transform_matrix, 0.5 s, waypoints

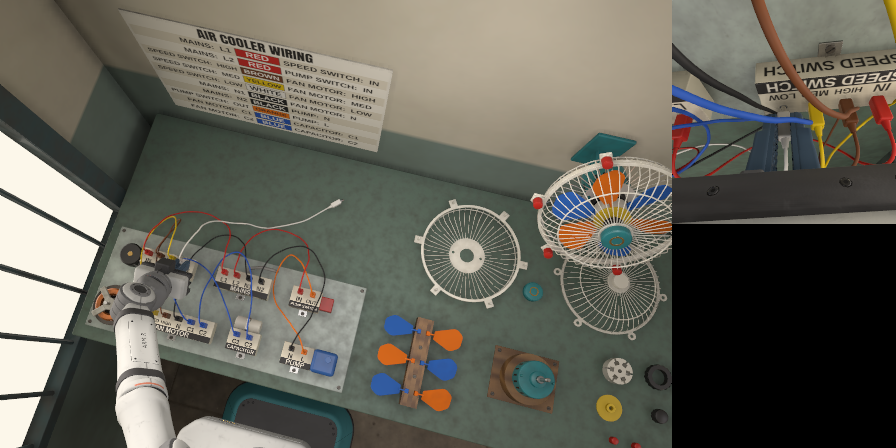R 502 289 63, 53 0 -85, 2 100 1, 11. Base. Camera 362 -116 1255, 26 6 -96, 24 -97 0
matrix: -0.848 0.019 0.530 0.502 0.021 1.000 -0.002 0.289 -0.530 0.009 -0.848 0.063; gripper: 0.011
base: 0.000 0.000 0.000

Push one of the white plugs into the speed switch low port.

matrix: -0.847 0.018 0.532 0.504 0.021 1.000 -0.001 0.289 -0.531 0.010 -0.847 0.043; gripper: 0.000
